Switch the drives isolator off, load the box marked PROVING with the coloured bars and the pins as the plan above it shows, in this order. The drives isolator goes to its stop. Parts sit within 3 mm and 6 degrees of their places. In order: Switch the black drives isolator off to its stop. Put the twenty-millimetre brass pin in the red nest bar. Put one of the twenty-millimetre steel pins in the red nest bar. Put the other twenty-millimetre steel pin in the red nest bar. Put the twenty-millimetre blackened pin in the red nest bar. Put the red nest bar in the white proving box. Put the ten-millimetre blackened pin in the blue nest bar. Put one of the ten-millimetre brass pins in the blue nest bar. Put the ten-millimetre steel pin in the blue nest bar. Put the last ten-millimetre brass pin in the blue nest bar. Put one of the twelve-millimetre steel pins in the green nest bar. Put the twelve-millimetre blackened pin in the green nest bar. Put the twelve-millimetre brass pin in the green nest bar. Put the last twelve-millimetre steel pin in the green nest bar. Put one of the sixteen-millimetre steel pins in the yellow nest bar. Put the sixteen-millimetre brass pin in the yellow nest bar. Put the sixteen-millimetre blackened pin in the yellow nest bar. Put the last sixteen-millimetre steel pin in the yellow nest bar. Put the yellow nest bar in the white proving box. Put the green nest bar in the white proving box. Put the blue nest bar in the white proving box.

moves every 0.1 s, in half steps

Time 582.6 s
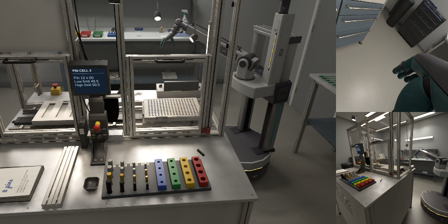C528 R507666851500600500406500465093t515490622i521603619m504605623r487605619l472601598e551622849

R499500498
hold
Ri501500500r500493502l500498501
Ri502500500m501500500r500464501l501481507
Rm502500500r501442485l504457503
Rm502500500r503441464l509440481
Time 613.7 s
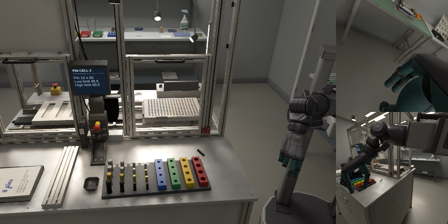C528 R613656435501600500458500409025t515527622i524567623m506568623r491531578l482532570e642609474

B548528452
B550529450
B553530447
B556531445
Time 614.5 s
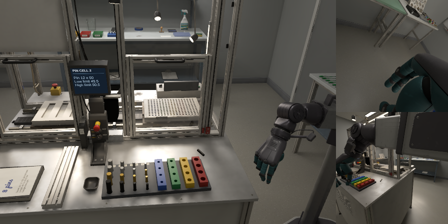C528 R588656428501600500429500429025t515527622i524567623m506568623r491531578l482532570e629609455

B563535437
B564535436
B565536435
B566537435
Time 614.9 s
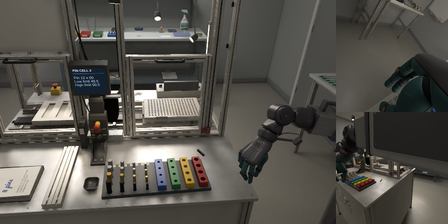C528 R573656428501600500417500444025t515527622i524567623m506568623r491531578l482532570e619609446

B566537435
B566536434
B566536434
B566536435
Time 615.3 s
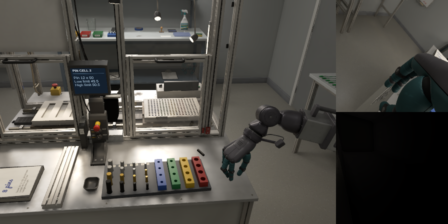C528 R560656430501600500408500460025t515527622i524567623m506568623r491531578l482532570e608609439

B566537435
B566536435
B565535436
B563535437
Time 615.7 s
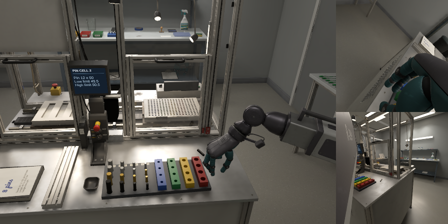C528 R546656435501600499402501478025t515527622i524567623m506568623r491531578l482532570e595609435

B561535439
B560534440
B559533441
B558532443
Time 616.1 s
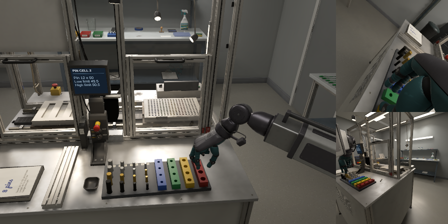C528 R534656443500600499400500499025t515527622i524567623m506568623r491531578l482532570e582609433

B556531445
B553530447
B550529449
B548528452
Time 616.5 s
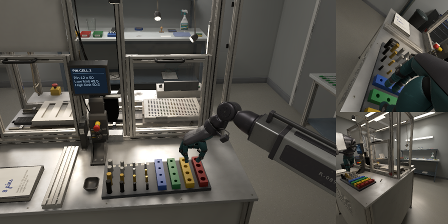C528 R526656450500600499401501513025t515527622i524567623m506568623r491531578l482532570e571609434

B546526455
B543525457
B540523459
B537522463
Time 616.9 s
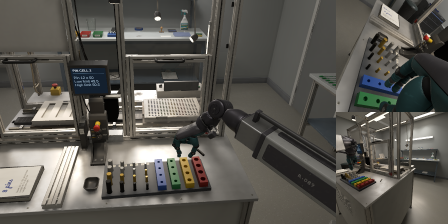C528 R519656458500600499404501527025t515527622i524567623m506568623r491531578l482532570e562609435

B534520466
B531518469
B528516472
B525515475
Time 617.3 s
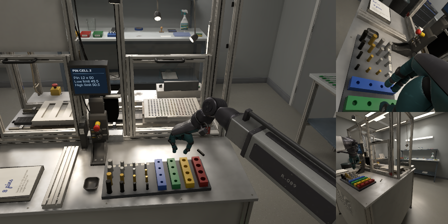C528 R515656464500600499407501536025t515527622i524567623m506568623r491531578l482532570e556609437

B521513479
B517511483
B514508486
B510506489
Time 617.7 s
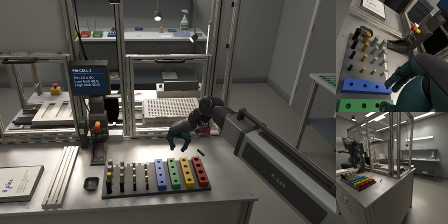C528 R513656467500600499408501540025t515527622i524567623m506568623r491531578l482532570e552609439

B507504493
hold
hold
hold
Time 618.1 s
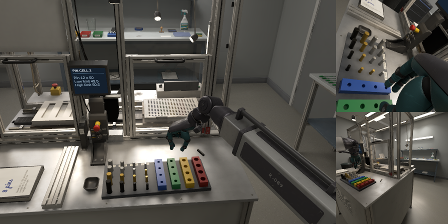C528 R513656468500600499409501541025t515527622i524567623m506568623r491531578l482532570e551609439

R475506497
R445512493
R417518489
R400522488
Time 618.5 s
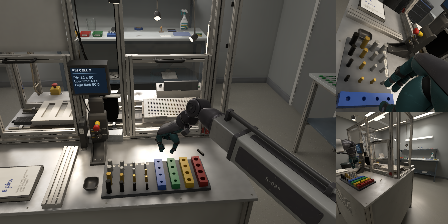C528 R500659467501600499409501541025t515527622i524567623m506568623r491531578l482532570e543611439

R393526485
R392528484500502500500
R392528484
R392528487
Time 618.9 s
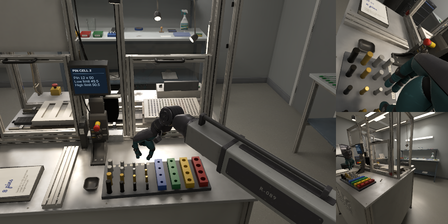C528 R480664464501600499409502542025t515527622i524567623m506568623r491531578l482532570e522615438

R393530485
R393532485
R396536486501502502500
R403540488
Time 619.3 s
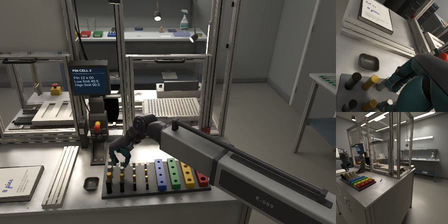C528 R454672461501600499410502543025t515527622i524567623m506568623r491531578l482532570e501621437

R426542490
R449540494
R475524497
hold
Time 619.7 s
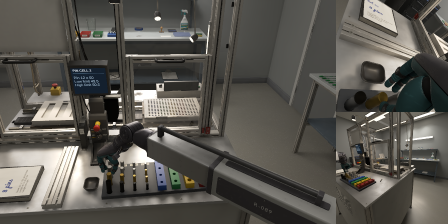C528 R445679460501600499410501543025t515527622i524567623m506568623r491531578l482532570e490627436

R500500500
hold
R501502502
R501514502
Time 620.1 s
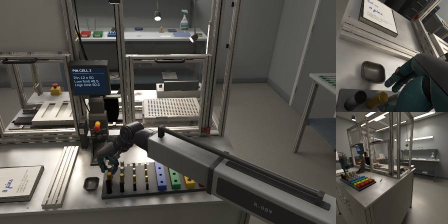C528 R445680460501600499410501543025t515527622i524567623m506568623r491531578l482532570e491628436

R500526500t500502500i500496500m500498500
R500530500t500505500i500493499m500495500
R500528500t500505500i500493499m500495500
R500518500t500505500i500495499m500495500
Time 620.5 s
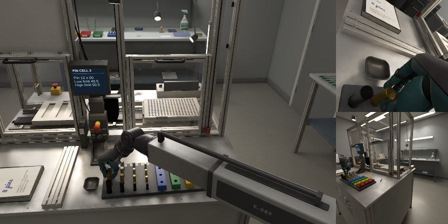C528 R445686460501600499410501543016t515531622i524561623m506563623r491531578l482532570e491633436

R500508500t500499500i499502500m500495500
Rt500499500m500495500
R498502501m500495500
Rm500494500
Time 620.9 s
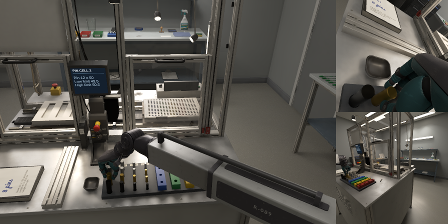C528 R445686460501600499410501543016t515530622i523564623m506557623r491531578l482532570e491634436

Ri500501500m500494499
Rt501506499i500499500m500499499
Rt501511497i500497500m500499499r500499496l501500497
Rt501509498i500498500m500500499l501499496
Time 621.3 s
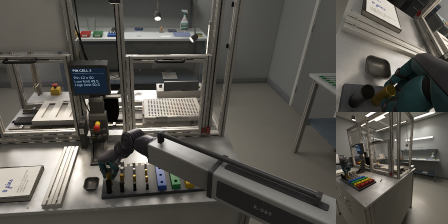C528 R445686460501600499410501543011t515534622i524564623m506555623r492531577l482532569e491634436

R499500506i500496499m500497498r500499496
R499496508t500506498i499494499m500496498r500499496l501499496
R499482508t500508497r500499496l502500496
R501464504r500499496l502500496
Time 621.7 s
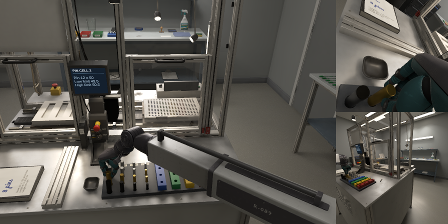C528 R445685461501600499410501543009t515534622i524564623m506553621r492530573l483531564e491632437

R513440500500498500500i499494499m500499500r500499496l501500496
R528426500t501509497i499493498m500498500r500499496l500499496
R552426502500496500500m499497499r500499496l500500497
R575436504500494500500t503509497i499492498r500499496l500500498
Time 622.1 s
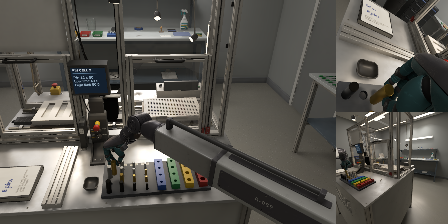C528 R454669461500600500409501541006t514535621i524563623m506550621r492528568l483531559e497620437

R591450504500492500500t503510497i499491498m500497499r500500496l500501498
R598462504500492500500t503511497i498490498m500498499
R601472504499492498500t503510497r500500497
R602478506499492498500i498488498r500500497
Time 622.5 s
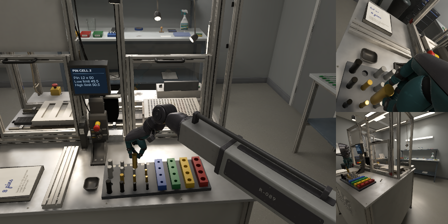C528 R475661462500600500406500535004t514536621i524563623m506548620r492528565l483531557e516613437

R603486504499492498500t503511496m500499500
R606490505499490498500
R606494505499490498500
R605498506499492498500
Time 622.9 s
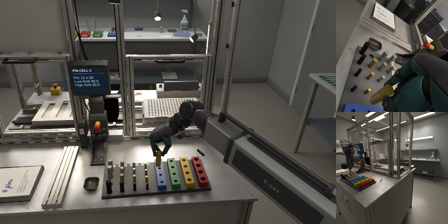C528 R498659462500600500404500529004t514536622i524563623m506547620r492528564l483531556e537611437

R605502506499492498500
R605504506499492498500
R603508504499492498500
R603514504499492498500
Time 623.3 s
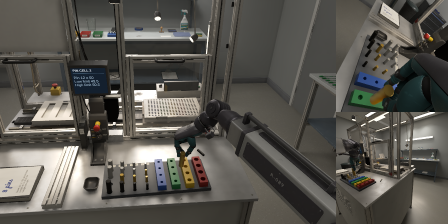C528 R521660462500600500403500523004t514536622i524563623m506547620r492528564l483531556e557612437

R602524506499492498500t505512496
R595532506500492497500
R569536503500494497500
R541538503499496498500
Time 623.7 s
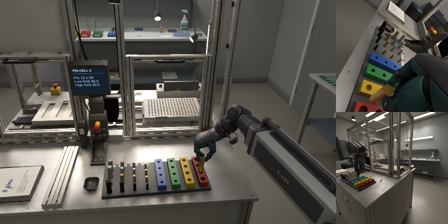C528 R538666463500600500402500519004t515535622i524563623m506547620r492528564l483531556e574617438

R517526502
hold
hold
hold
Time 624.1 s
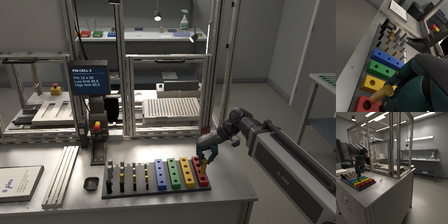C528 R540669463500600499402500518004t515535622i524563623m506547620r492528564l483531556e575620438

R500514503496500495500
R501528507491500492500
R499532508488500492500
R498530507489502493500
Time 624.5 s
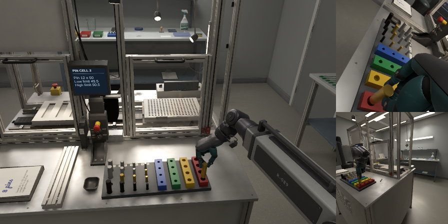C528 R541674464504600494402505518004t515535622i524563623m506547620r492528564l483531556e574623442

R498528504493502495500
R497522503
R498522501
R497522500
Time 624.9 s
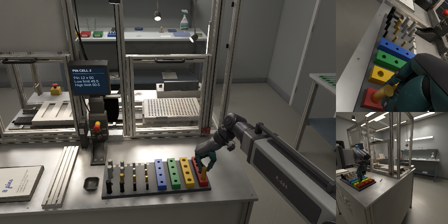C528 R541680464506599490402508518004t515535622i524563623m506547620r492528564l483531556e573627444

R497512500
hold
hold
Rt503509497i498492498
Rt501503499i499497499r500500499
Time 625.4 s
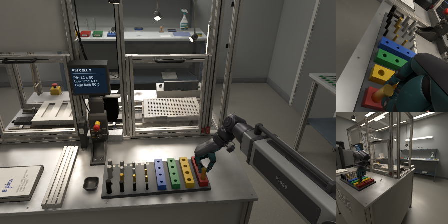C528 R541681464506599491402508518004t515535622i524562623m506547620r492528564l483531556e573628444

R498500501t500499500i500501500r500500499
R498498501m500501500r499500500
Rt500499500i500501500m500502500r499500500
R497494500i500501500m500502500r500500499
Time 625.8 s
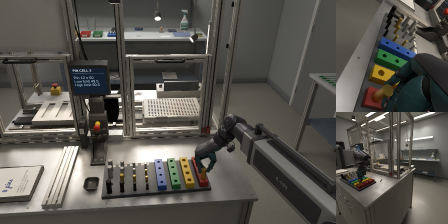C528 R541681464506599491402508518007t515534622i524564623m506548620r492528564l483531556e573628444

R497476500t500497500i500503500m500504501r500500501l500500501
R490456500t500499500i500501500
R454456501501502502500t501496500i500503500m500508501r500500503l500500502
R417466502503506500500t501495500i500505500m500514502r500500503l500499506
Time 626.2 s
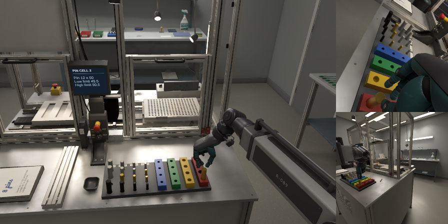C528 R539674464506599491402508518012t514532622i524566623m506552621r492528565l482531557e570622444

R398478504503508500500t500496500i500503500m501513502r500502509l500500506
R393488504504508502500t500498500m501509501l500501508
R392494502503508503500i500498500r500501505l500501504
R392498502503508503500r499501504l500501506
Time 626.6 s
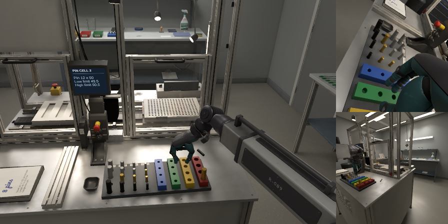C528 R515670465505600493403507525025t515527622i524569623m507567623r492530574l482532566e551619444

R391500505504510505500r499501503l500501505
R393502504505510503500
R393502504504508502500
R393504504503508503500
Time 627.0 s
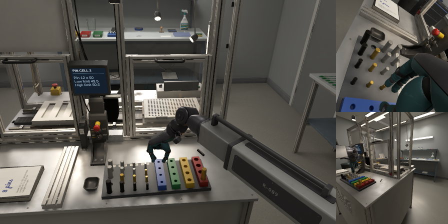C528 R492670467504600495405505531025t515527622i524568623m507567623r491531578l482532570e532619444

R391506505504508505500
R391508505505508503500
R393510504505508503500
R394512503504510502500
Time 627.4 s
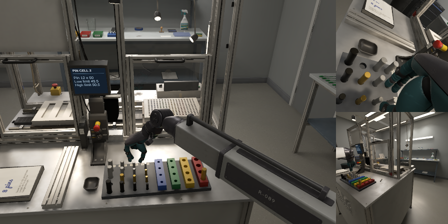C528 R468672468502600497407503537025t515527622i524568623m507567623r491531578l482532570e511621444

R394516503503510503500
R398520504504508505500
R421526504504506502500
R446528503503504500500
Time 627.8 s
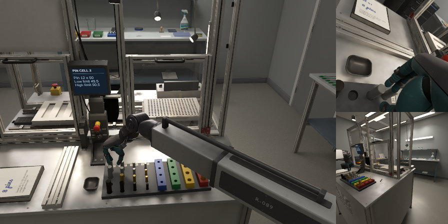C528 R448676469501600499409502542025t515527622i524568623m507567623r491531578l482532570e492625445

R474520503
R493508501
hold
hold
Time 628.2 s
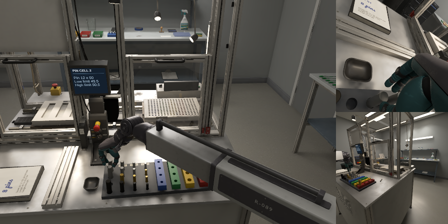C528 R444678469501600500410501543025t515527622i524568623m507567623r491531578l482532570e489627445

R498514501
R498526501t500502500i500496500m500499500
R499530498t500505500i500492499m500496500
R499526498t500505500m500496500
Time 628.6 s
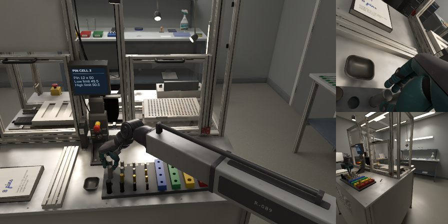C528 R444683469501600500410501543020t515529622i524564623m507566623r491531578l482532570e489631444

R500518500501500502500t500505500i500495499m500495500
R501508502t500504500i499497499m500495500
Rt500501499i499502500m499500500
R498502501t501506498i499500500m499499499r500500498
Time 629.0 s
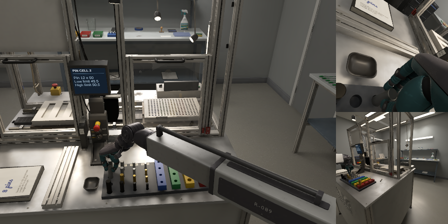C528 R444685469500600500410500543014t515532622i524561622m507562623r491531578l482532570e490633444

Rt501511496i499497500m499496498r500499496l501499497
Ri499494499m500494498
R500500500r500499496l502499496
Rt500510497i499494499m500493498r500499496l502500496
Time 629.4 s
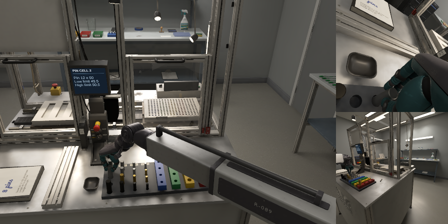C528 R444685469500600500410500543012t515534621i523561623m506562623r491530575l482531567e489633444

Rr500499496l502500496
Rr500499496l501499496
R500492500t501512496r500499496l500499496
R500474500r500499496
